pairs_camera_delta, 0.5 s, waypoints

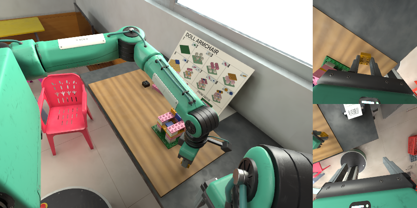R 108 229 316, -8 72 69, 39 66 -64, 110. L 109 197 651, -7 71 70, -53 56 -63, 31. Base. Camera 642, 8 -72 -69

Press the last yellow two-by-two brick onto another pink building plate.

R: position x=+0 y=-1 z=+0 rotation rx=-0.1 ry=+0.0 rz=+0.0 | L: position x=+11 y=-145 z=+27 rotation rx=-1.2 ry=+11.7 rz=+11.5 grip=-31 | base forward=+0 left=+0 turn_left=+0.0
